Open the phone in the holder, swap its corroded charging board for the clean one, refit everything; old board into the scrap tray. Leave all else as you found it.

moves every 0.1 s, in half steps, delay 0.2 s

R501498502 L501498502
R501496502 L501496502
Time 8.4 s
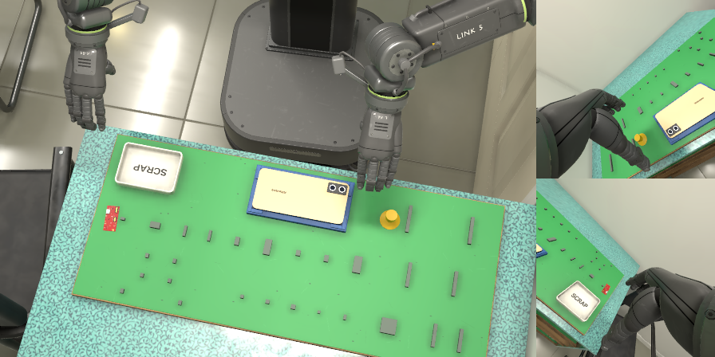C571 R427811393500600500483500401081t513490603i518589604m503590605r489590602l476588586e401754484 L533819368500600500516500599081t513510603i518411604m503410605r489410602l476412586e606773425

R501488502e501490498 L501488502e498490499
R501476502e501478498 L501476502e499478498
R501462504e501462496 L501464504e499464498
R501450504e501452496 L501452504e499454498
R501440504e501446498 L503440503e500446500
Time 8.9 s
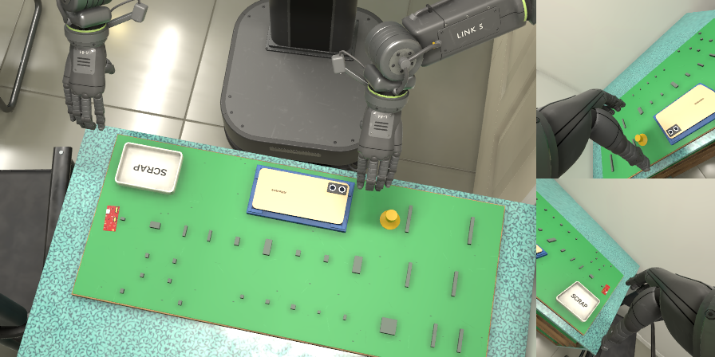C571 R427808393500600500483500401081t513490603i518589604m503590605r489590602l476588586e402751485 L533816368500600500516500599081t513510603i518411604m503410605r489410602l476412586e605769425

R501434502e501444498 L502434501e498442501
R501434502e501444498 L501434502e498442501
R501438502e501444498 L501438502e498444499
R501444502e501444498 L501442502e498446499
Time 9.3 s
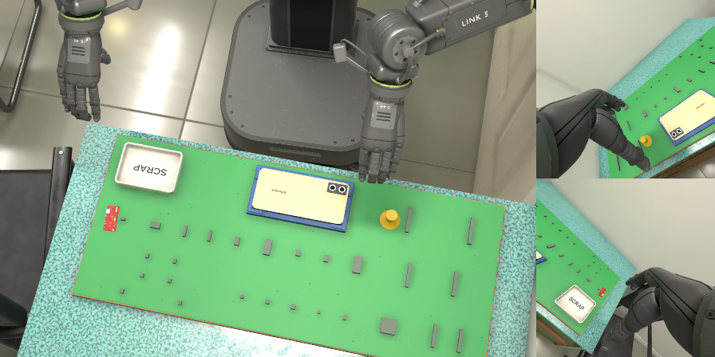C571 R427800393500600500483500401081t513490603i518589604m503590605r489590602l476588586e402744485 L533808368500600500516500599081t513510603i518411604m503410605r489410602l476412586e606762425

R501448502e501446496 L501448502e499448498
R502448501e501446496 L501448502e499448498
R503446503e501446496 L501446502e498448499
R501446504e501446498 L501446502e498448499
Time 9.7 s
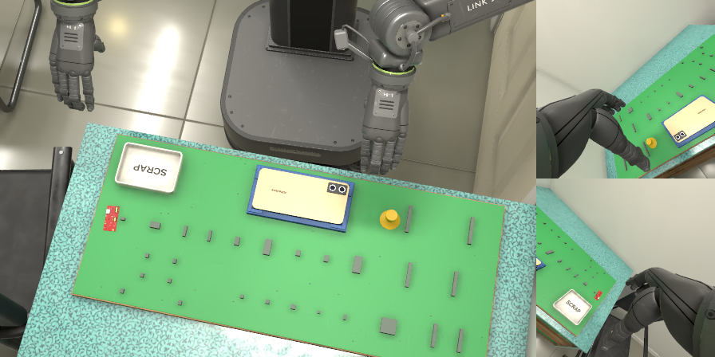C571 R427790393500600500483500401081t513490603i518589604m503590605r489590602l476588586e402734485 L533798368500600500516500599081t513510603i518411604m503410605r489410602l476412586e605753425

R501444504e501448498 L501444502e498448499
R501448502e501448496 L501448504e499450498
R501446502e501448496 L501446504e499448498
R501448502e501446496 L501448502e499448498
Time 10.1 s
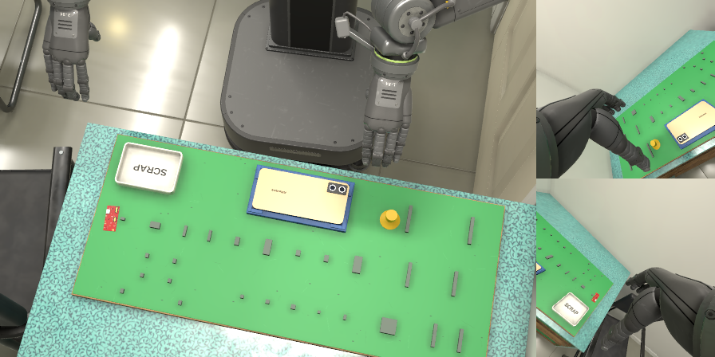C571 R427780393500600500483500401081t513490603i518589604m503590605r489590602l476588586e402723485 L533788368500600500516500599081t513510603i518411604m503410605r489410602l476412586e605742425

R501444502e501446498 L501444502e498446499
R501446504e501448498 L501446502e498448499
R501446504e501448498 L503446503e498448499
R501446504e501448496 L503448503e499448498
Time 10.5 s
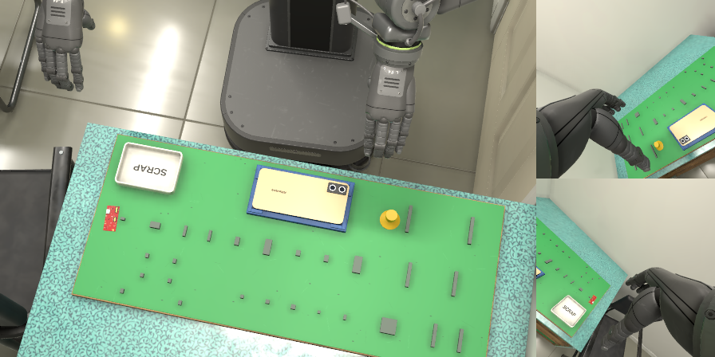C571 R427771393500600500483500401081t513490603i518589604m503590605r489590602l476588586e402714485 L533779368500600500516500599081t513510603i518411604m503410605r489410602l476412586e605733425

R501446502e501446496 L501448502e499448498
R501448502e501446496 L501450502e497448497
R501456502e500448494 L501456502e499450496
R501466502e500458494 L501466502e499460498
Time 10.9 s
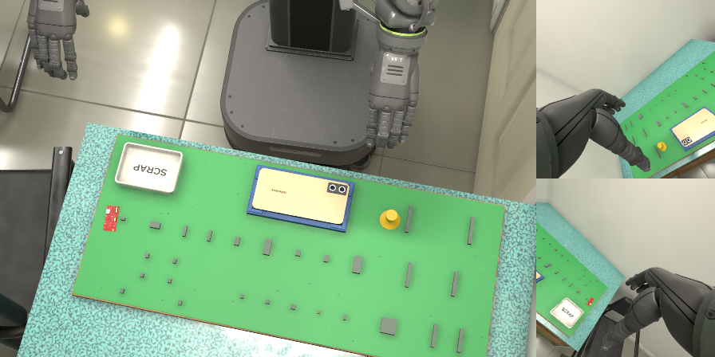C571 R427762393500600500483500401081t513490603i518589604m503590605r489590602l476588586e402705485 L533770368500600500516500599081t513510603i518411604m503410605r489410602l476412586e605724425

R503480503e500474494 L501478504e499474498
hold
hold
R501496502
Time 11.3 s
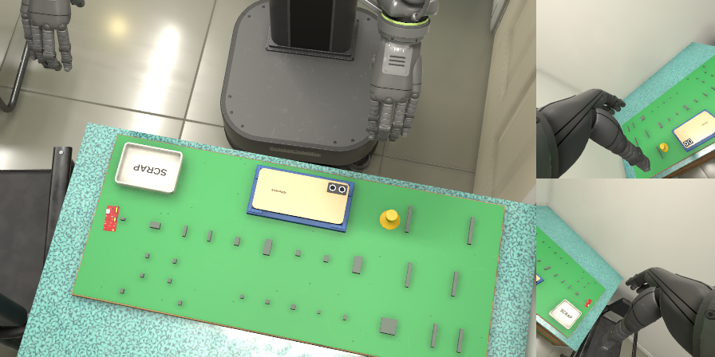C571 R427757393500600500483500401081t513490603i518589604m503590605r489590602l476588586e401699484 L533765368500600500516500599081t513510603i518411604m503410605r489410602l476412586e606718425

hold
hold
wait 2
R492502507500502500500
R469508514498506501500
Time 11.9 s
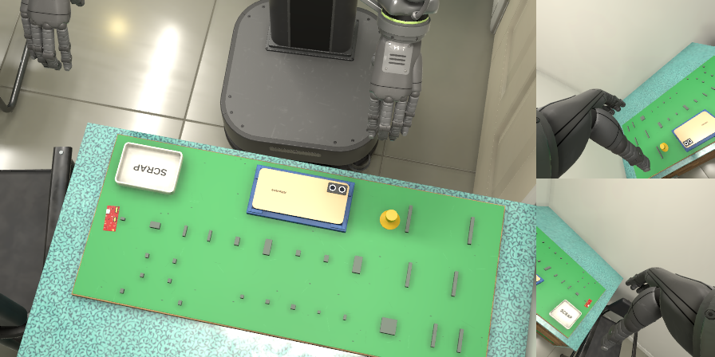C571 R427757393500600500483500401081t513490603i518589604m503590605r489590602l476588586e401700485 L533765368500600500516500599081t513510603i518411604m503410605r489410602l476412586e606718425

R439520525498512501500
R408536540500520500500 L501498502
R386558557502524499500
R380582572504528499500
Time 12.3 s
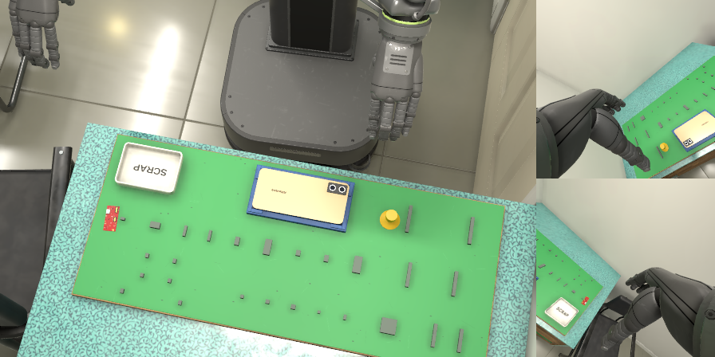C571 R419760396500600499478500403081t513490603i518589604m503590605r489590602l476588586e398703489 L533765368500600500516500599081t513510603i518411604m503410605r489410602l476412586e606718425

R388612580505526496500e440612572
R418642581506524492500e443638567
R462670574509516487500e452662554
R516686560507508483500e467682531
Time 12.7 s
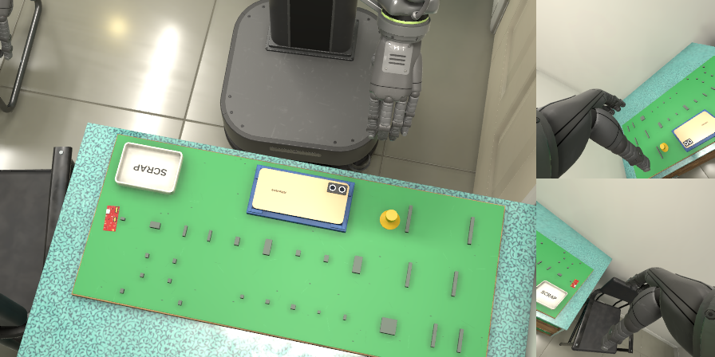C571 R402773406502600501465502406081t513490603i518589604m503590605r489590602l476588586e390715499 L533764368500600500516500599081t513510603i518411604m503410605r489410602l476412586e606718425

R573692541509498483500e483696507
R623686521507492483500e503708482
R664672505508486485500e523708453
R692646492505482490500e546696430
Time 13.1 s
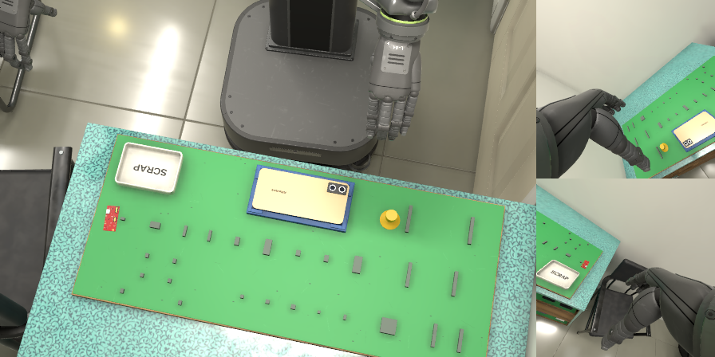C571 R404805415513599505461510408081t513490603i518589604m503590605r489590602l476588586e383743506 L532764368500600500516500599081t513510603i518411604m503410605r489410602l476412586e606718425

R712612482500478494500e563670410
R721576479494476495500e576646400
R720542482489474497500e582618398
R705516486485474498500e583592402
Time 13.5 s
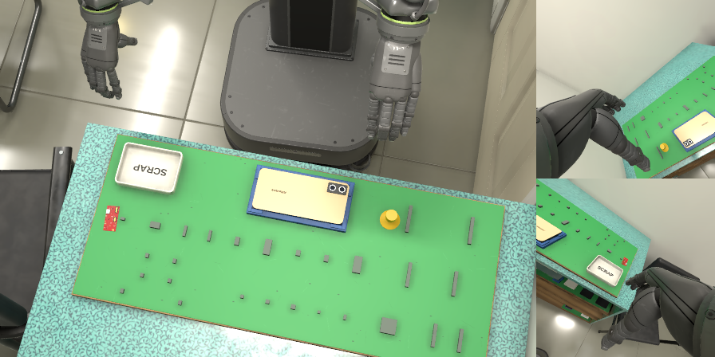C571 R441831413518598509473514405081t513490603i518589604m503590605r489590602l476588586e392783492 L533765368500600500516500599081t513510603i518411604m503410605r489410602l476412586e605718425

R681496491483476499500e580568411
R649486497483480499500e569548425
R613482501485484498500e556532443
R575486505489488499500e537520462
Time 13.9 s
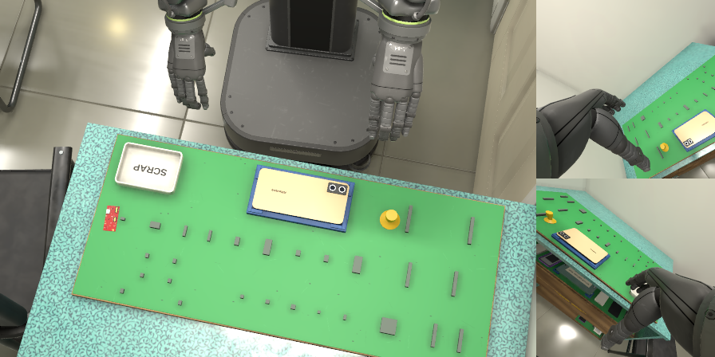C571 R470832411517598504486506401081t513490603i518589604m503590605r489590602l476588586e403794480 L533765368500600500516500599081t513510603i518411604m503410605r489410602l476412586e606718425

R541490504e519510480
hold
hold
hold
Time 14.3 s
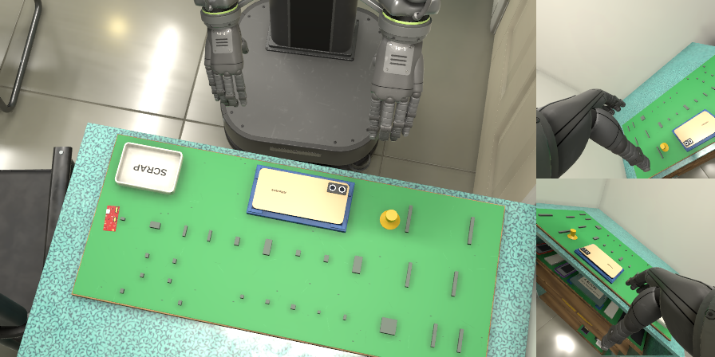C571 R483830411517599499492501400081t513490603i518589604m503590605r489590602l476588586e411799472 L533765368500600500516500599081t513510603i518411604m503410605r489410602l476412586e606718425

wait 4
R499498504
R499498504498500501500
hold
hold
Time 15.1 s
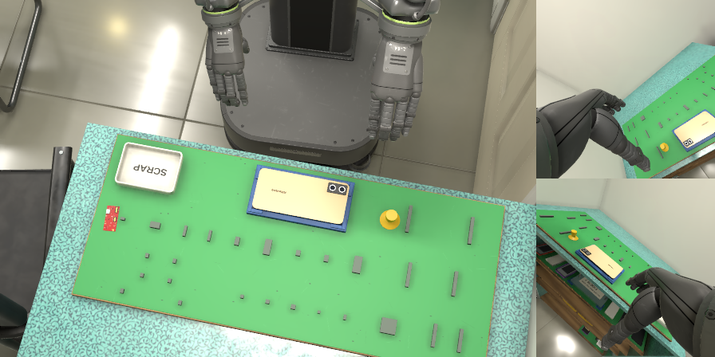C571 R483830411517598499492500400081t513490603i518589604m503590605r489590602l476588586e411799472 L533765368500600500516500599081t513510603i518411604m503410605r489410602l476412586e606718425

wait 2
L497502505500502500500
L492510507500504500500e498512492
L483520512502508499500e496524487
L475532514502512501500e494536481
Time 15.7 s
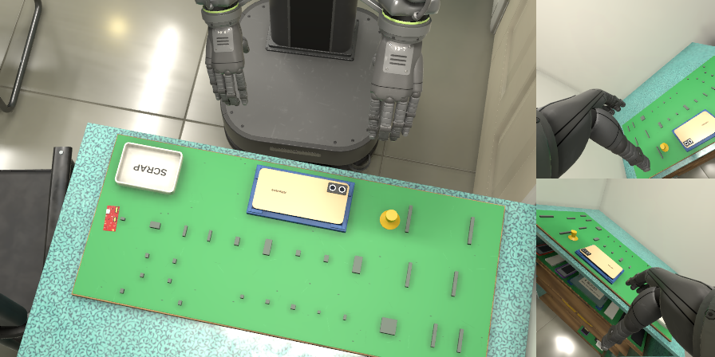C571 R483830411517599499492500400081t513490603i518589604m503590605r489590602l476588586e411799472 L533765368500600500517500599081t513510603i518411604m503410605r489410602l476412586e605719424

L466542519504518501500e495550476
L461552524505522503500e494560475
L455560530506524505500e494576473
L452566535506526507500e494588475
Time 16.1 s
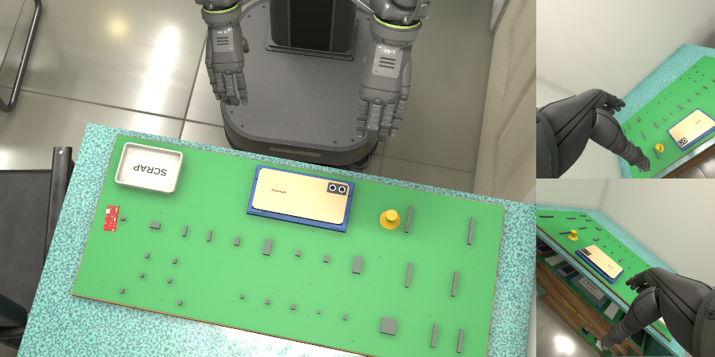C571 R483830411517599499492500400081t513490603i518589604m503590605r489590602l476588586e411799472 L528770370500600502524498597081t513510603i518411604m503410605r489410602l476412586e605726421

L451568540505526509500e496602478
L454570543506526513500e497612484
L459570544505524515500e496620495
L467570543505520517500e500630506
